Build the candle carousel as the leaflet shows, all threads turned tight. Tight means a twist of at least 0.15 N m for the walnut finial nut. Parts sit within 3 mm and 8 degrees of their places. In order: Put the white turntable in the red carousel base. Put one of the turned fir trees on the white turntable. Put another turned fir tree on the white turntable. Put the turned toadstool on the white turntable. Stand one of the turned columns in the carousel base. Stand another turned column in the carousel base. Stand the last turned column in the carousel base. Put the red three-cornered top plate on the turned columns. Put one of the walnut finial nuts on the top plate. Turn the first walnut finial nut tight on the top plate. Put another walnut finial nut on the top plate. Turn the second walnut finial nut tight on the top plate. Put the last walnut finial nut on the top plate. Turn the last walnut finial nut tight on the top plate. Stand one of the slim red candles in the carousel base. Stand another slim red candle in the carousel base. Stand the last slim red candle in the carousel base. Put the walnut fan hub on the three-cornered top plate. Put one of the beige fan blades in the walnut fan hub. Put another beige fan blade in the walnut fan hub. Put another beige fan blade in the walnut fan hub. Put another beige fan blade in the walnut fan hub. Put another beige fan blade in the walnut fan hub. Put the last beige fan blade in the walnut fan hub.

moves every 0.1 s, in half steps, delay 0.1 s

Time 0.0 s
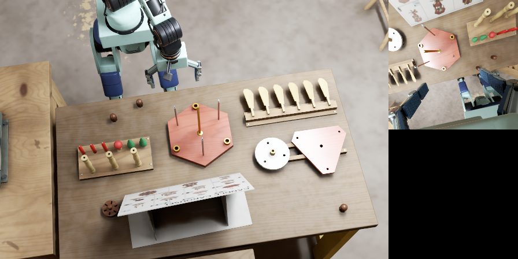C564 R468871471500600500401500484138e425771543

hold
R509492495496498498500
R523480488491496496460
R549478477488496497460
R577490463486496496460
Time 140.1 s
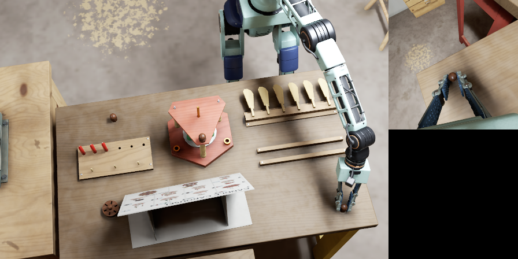C564 R610930381495586450400499510023e584841494

R491480501503500497500
R477460503509498495500
R442454508514498493500e440464492
R408466511517496492500e416460493
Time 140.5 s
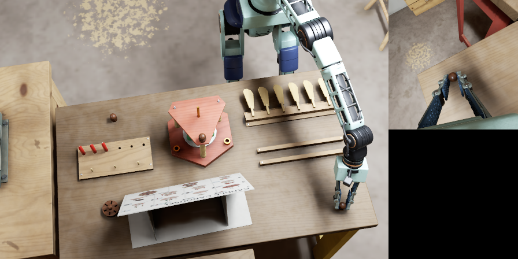C564 R604923381497589455400501509023e578836493

R387472515516494487500
R383470520517492486500
R386458523517490481500
R386450528516486478500
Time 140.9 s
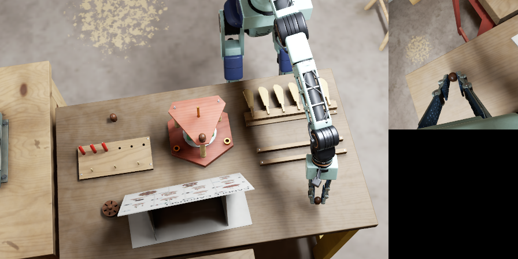C564 R580916385509593466401511504023e556827492

R392438530508482477500
R402432532501480477500
R407424534499480478500
R411418536495478476500
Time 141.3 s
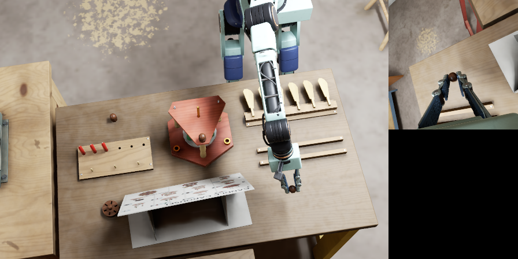C564 R557902391529591470404527491023e532820498

R419414537490478478500
R424410540486478481500
R430404542482476481500
R434402542480476481500
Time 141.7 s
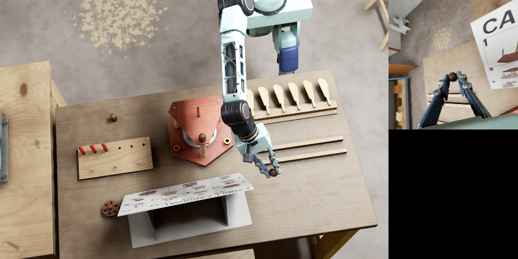C564 R541882399547582468412539472023e514813510

R439398546477478484500e431482560
R445396548474476485500
R452396551471476487500
R454398552468476489500
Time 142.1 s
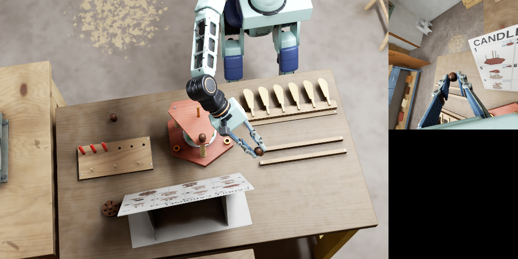C564 R528860410561570462423540450023e501808523

R446412562467476490500
R433434571467474495500
R418474576478478506500
R409512576492486518500
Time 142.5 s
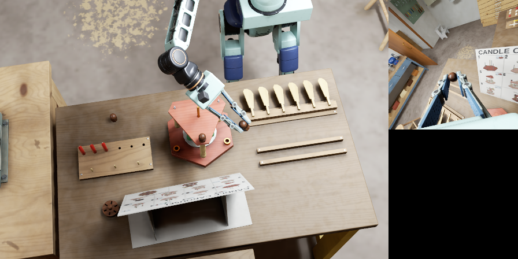C564 R516846422569559458433529432023e494806535

R406540573501490524500
R407554569503490523500
R408562567504490521500
R408566567505492519500
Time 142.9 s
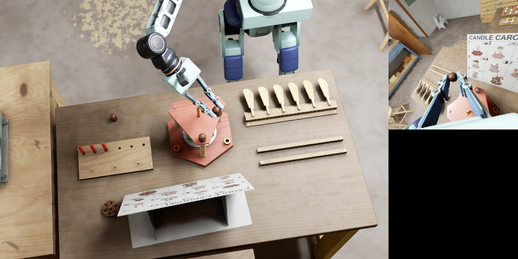C564 R493856439561570463435517426023e488806546

R408566567503492519500
R410566564501492518500
R415568562503492519500e476520527
R422566556502492520500
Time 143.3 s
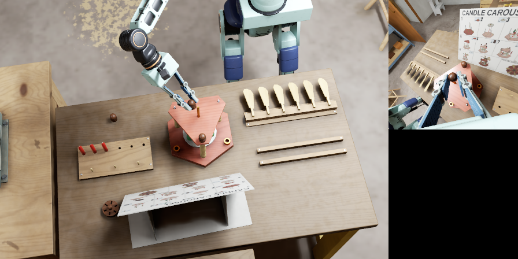C564 R474871454553578467438509422023e482809552

R437562545501490522500
R452558536503490523500
R472548521503492519500
R488536508501494513500
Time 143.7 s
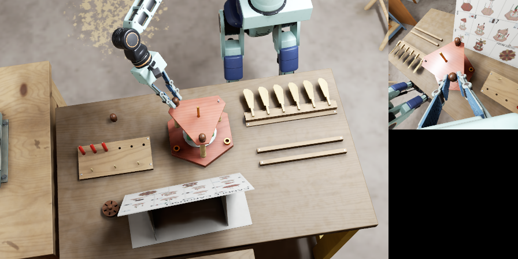C564 R463883461543586471443501418023e481810555

R497520503
hold
hold
hold
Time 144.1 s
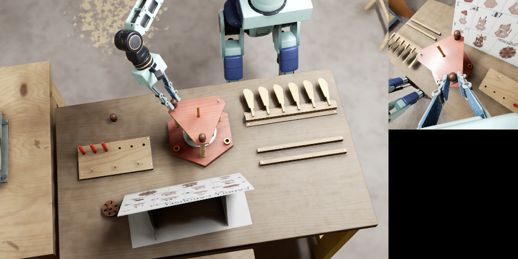C564 R463885462541587472444499417023e481810555

hold
R500502500
R501506498
R501510498503500499500
R503510499
R500510500500500500500
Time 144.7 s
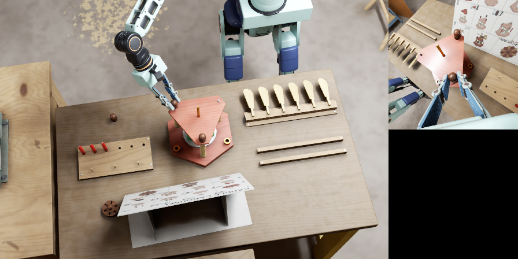C564 R463887461541587473444501417023e480811554

R500510500
R500510500
R500510500
R500506500
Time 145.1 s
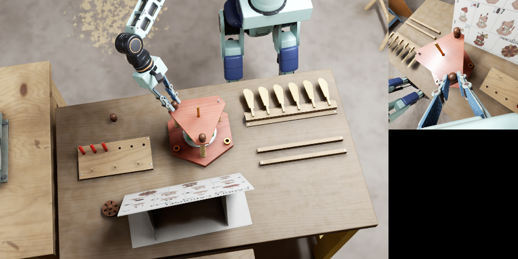C564 R463889462541587473444500417023e480811554

R500502500
hold
hold
R500502500500500500511
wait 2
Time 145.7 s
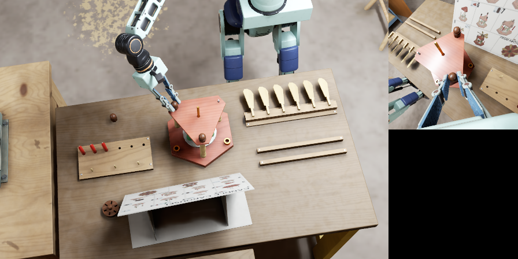C564 R463890462541587472444500417031e480812555

hold
R501500498503500503500
R501500498505500509500
R503500497509500515500
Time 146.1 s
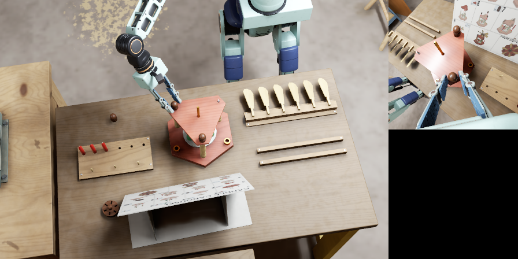C564 R463890461539588474444500417034e481810554

R503500499515500522500
R503502499519500528500
R504502495520500530500
R505502498520500530500
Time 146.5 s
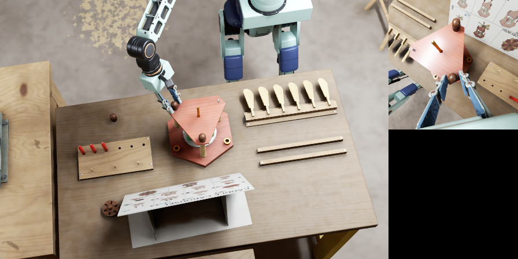C564 R464890461522597485444500417034e488804548

R503502499519500528500
R503500499518500525500
R503500497514500519500
R502500496509500515500
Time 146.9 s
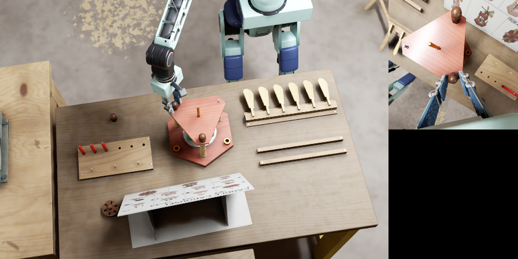C564 R465890460504600498444500417034e496799541

R500500500505500509500
R500500500503476503500
R500500500502436501500
R500500500500406500500
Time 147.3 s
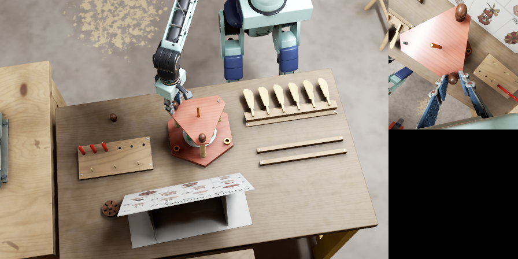C564 R465890460500600500455500410034e497799540

R500500500500396500500e476516516
R499500502500418500500
R500500500500460500500
R500500500500490500500
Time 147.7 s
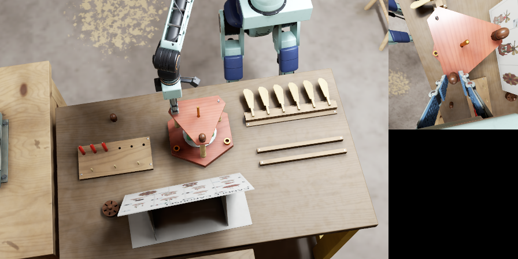C564 R465890460499600500519500402034e493802542

hold
R500500500500500500466
hold
hold
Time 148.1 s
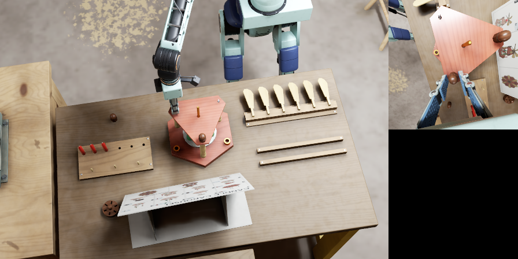C564 R465890460499600500520500402024e493802542

hold
hold
hold
hold
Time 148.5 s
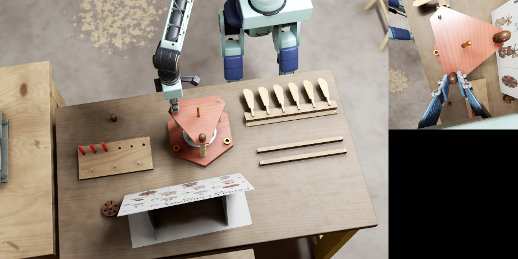C564 R465890460499600500519500402023e493802542

hold
R500500500500546500500
R500500500500594500500
R500500500500610500500
R500500500498610499500e519488491
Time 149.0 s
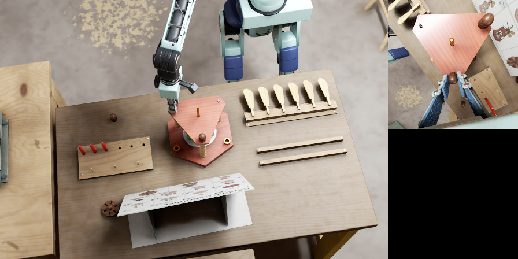C564 R465890460499600500466500406023e496799540

R501500498498612499500
R501500498500610500500
R501500498500612500500
R501502498499610502500
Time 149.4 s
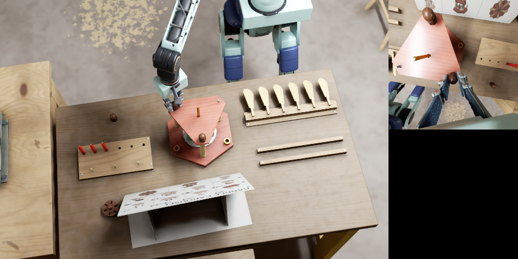C564 R465890461500600500408500462023e501797538

R499502497499612502500e517490490
R499502497500612500500
R499502497499612502500
R498502499499608502500
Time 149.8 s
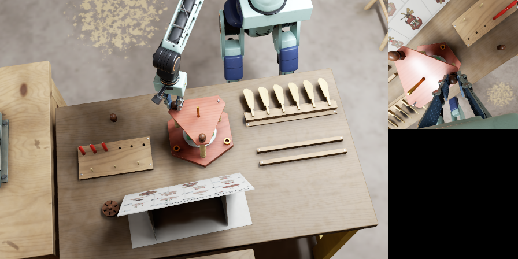C564 R465890460500600500410500544023e505795535

R498502499499610502500
R498502499499612502500
R498502499499610502500
R498502499500610500500e515498489
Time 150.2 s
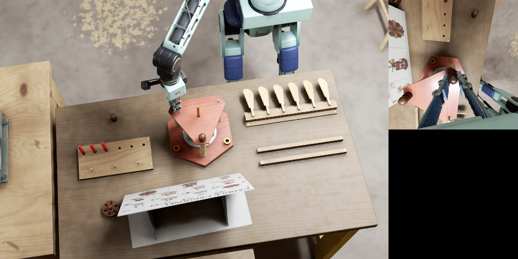C564 R465890460500600500471500596023e511794531

R498502499500610500500
R497502501499612502500
R497502501499612502500
R497504501500612500500
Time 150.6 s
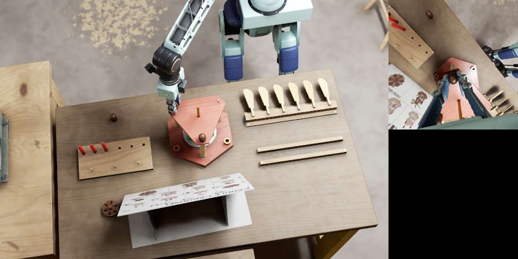C564 R465890460500600500551500586023e515793529

R497504501500612500500
R497504501502610501500e516500487
R497504501502612501500
R498504504500604500500
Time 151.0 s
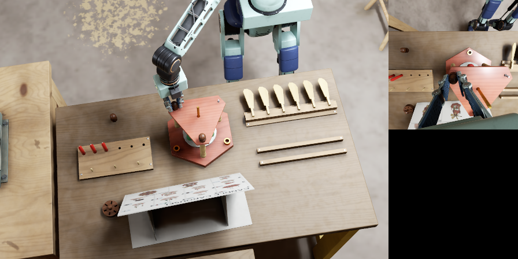C564 R465890460500600500598500520023e518793526

R498504504500566500500
hold
hold
hold
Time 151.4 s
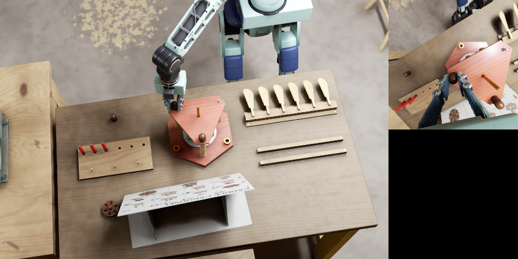C564 R465890460499600499600500491023e520793524

R500500500500500500500
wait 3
R500500500500500500511
hold
hold
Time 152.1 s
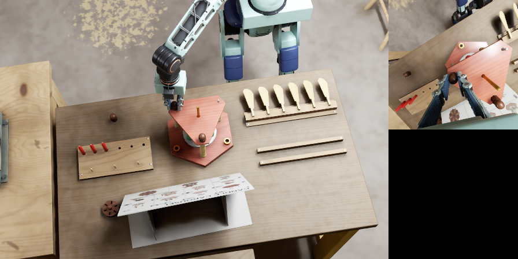C564 R465890460499600499600500490023e520793524

R500500500
R500500500500482500500
R499502502502442501500
R499502502502410501500
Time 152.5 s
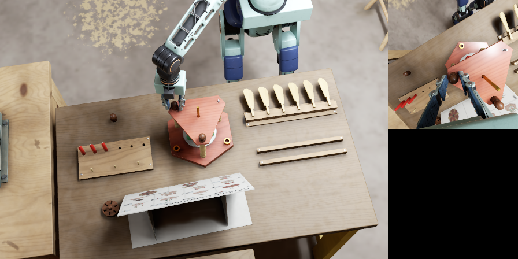C564 R465890460499600499600500495034e520793525

R500502500500396500500
R500500500500394500500
R499500502500396500500
R500500500500396500500
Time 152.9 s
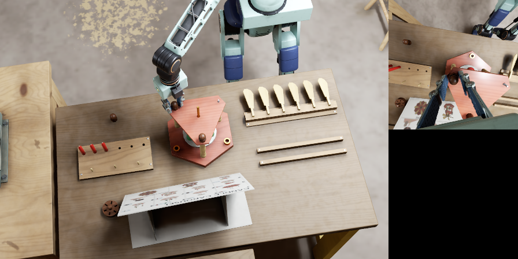C564 R465890460499600500572501570034e516793528

R500500500500394500500e475502518
R500500500500394500500
R500500500500396500500
R502500501500396500500
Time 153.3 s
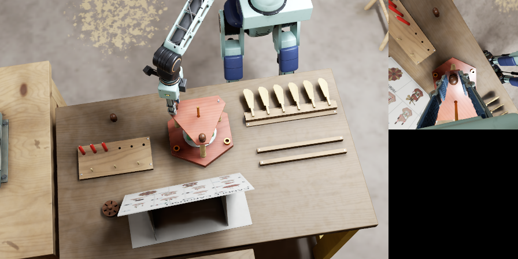C564 R464890460499600500501500600034e511793531

R502500501500396500500
R500500500502396501500
R500500500502394501500
R500500500501396498500e474508515
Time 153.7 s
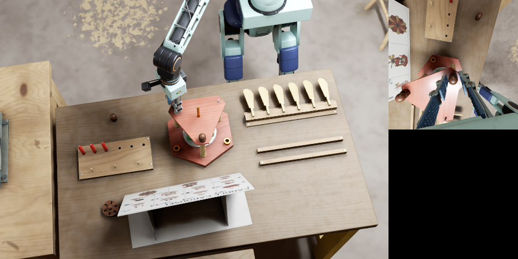C564 R465890460499600500430499571034e508794533

R500500500501396498500
R498500499500396500500
R500500500500396500500
R500500500500396500500
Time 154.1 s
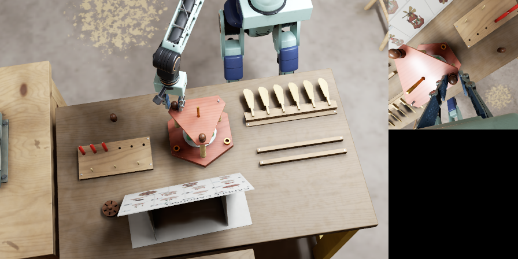C564 R465890460500600500400500501034e503796536

R498500499500396500500e476512516
R500500500500396500500
R500500500500396500500
R500500500500396500500
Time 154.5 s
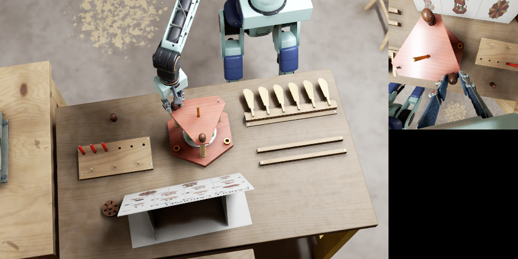C564 R465890460500600500429500430034e498798539

R501500498500396500500
R500500500500396500500e475516513
R500500500502396501500
R500500500500396500500
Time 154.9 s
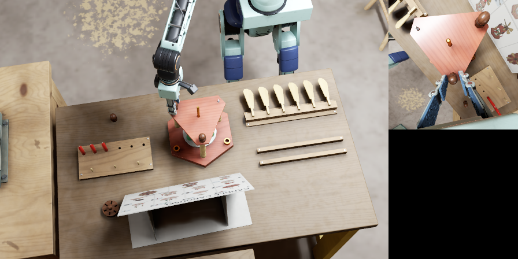C564 R465890460500600500499500400034e494801542

R500500500500394500500
R500500500500412500500
R500500500500452500500
hold
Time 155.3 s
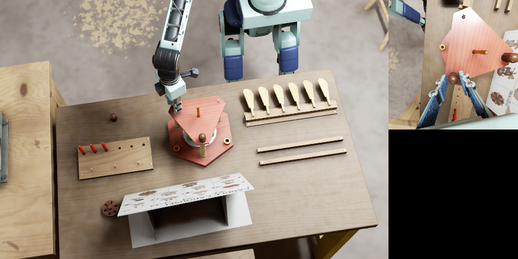C564 R465890460500600500559500419034e491803543

hold
R500500500500500500466
hold
hold
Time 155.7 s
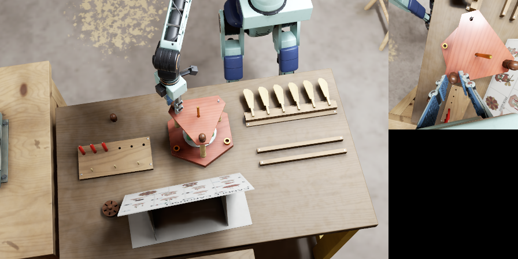C564 R465890460500600500564500424032e491804543

hold
hold
hold
R500500500500518500500
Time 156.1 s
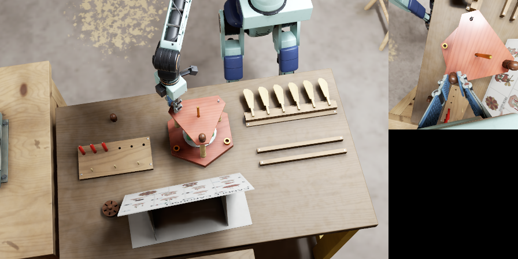C564 R465890460500600500564500423023e490804543

R500500500500560500500e508494497
R500502500500594500500
R500502500500608500500
R500502500500608500500
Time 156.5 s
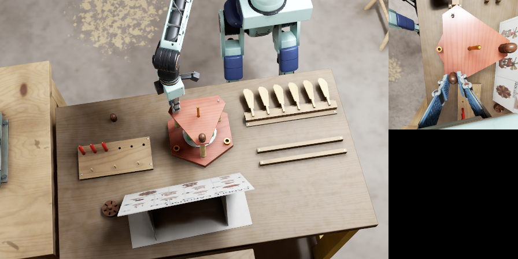C564 R465890460500600500520500402023e494801542

R500502500500610500500
R500502500500608500500e519488491
R501502498500610500500
R501502498500610500500
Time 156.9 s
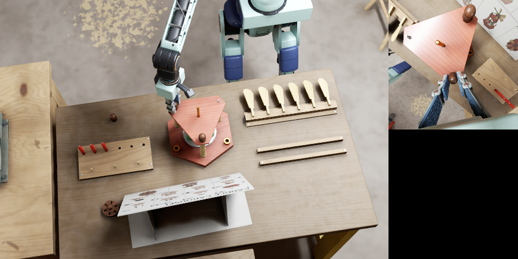C564 R465890460500600500441500419023e498798539

R501502498499608502500
R501502498499610502500
R501502498500610500500e517492490
R499504497500608500500
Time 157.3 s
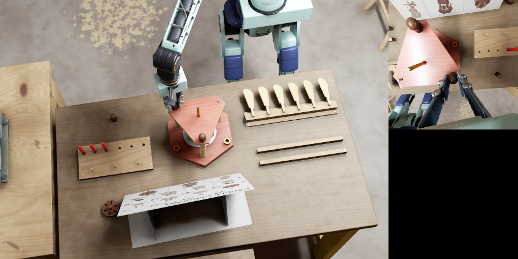C564 R465890461500600500401500487023e503796536

R499504497499610502500
R499504497499610502500
R498504499499610502500
R498504499499608502500
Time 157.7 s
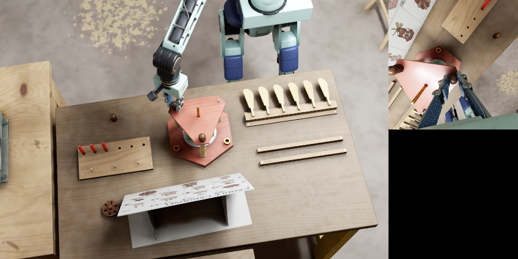C564 R465890460500600500423500564023e508794533

R498504499500610500500e515496489
R498504499500610500500
R498504499499612502500
R497504501500610500500
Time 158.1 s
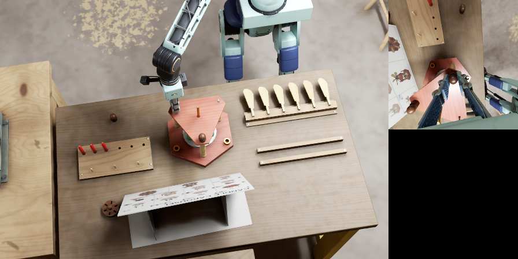C564 R465890460500600500494500600023e512793530

R497504501500610500500
R497504501502612501500
R497504501502610501500e516502487
R497504501500610500500
